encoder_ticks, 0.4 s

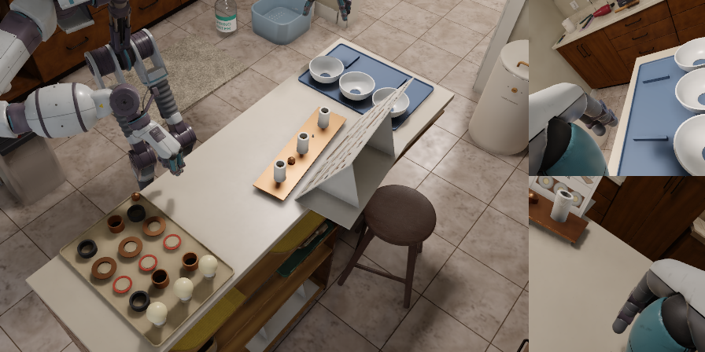R joints 85 63 -76 132 43 -70 61, 592 -180 84, 0 0 -100, 98 21 0, 15, tips 21 33 153, 23 83 155, 8 55 93. L joints 116 120 -93 137 56 -76 67, 382 612 194, 1 0 -100, -70 -71 0, 119, tips 22 14 152, 34 -130 153, 9 -130 155. Torso joints 489. Camera 1558 -551 1267, -50 38 -78, 60 80 0
3019,2761,1180,3548,2538,1247,2741,15,21,33,153,23,83,155,8,55,93,3373,3408,990,3608,2683,1185,2806,119,22,14,152,34,-130,153,9,-130,155,489

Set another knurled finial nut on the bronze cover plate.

3026,2898,1186,3550,2618,1353,2643,18,21,31,153,23,84,155,8,55,93,3373,3407,991,3609,2683,1184,2806,119,22,14,152,33,-130,153,9,-130,155,489
